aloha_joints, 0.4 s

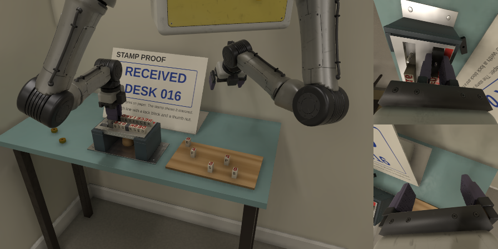R joints -34 1 -24 134 -24 -69 20, 262 -120 961, 57 0 -82, 0 -100 0, 94. L joints -15 32 -18 115 24 -88 -94, 277 289 863, 0 0 -100, 86 -51 0, 19. Torso joints 536. Base. Camera -754 218 1422, 84 -16 -52, -19 -98 0
[-0.270, 0.560, -0.306, 2.000, 0.423, -1.541, -1.633, 0.20, -0.585, 0.025, -0.424, 2.333, -0.416, -1.198, 0.350, 1.00, 0.536, 0.000, 0.000, 0.000]

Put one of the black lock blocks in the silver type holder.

[-0.269, 0.557, -0.312, 1.989, 0.412, -1.531, -1.633, 0.36, -0.585, 0.025, -0.425, 2.333, -0.416, -1.198, 0.350, 1.00, 0.536, 0.000, 0.000, 0.000]
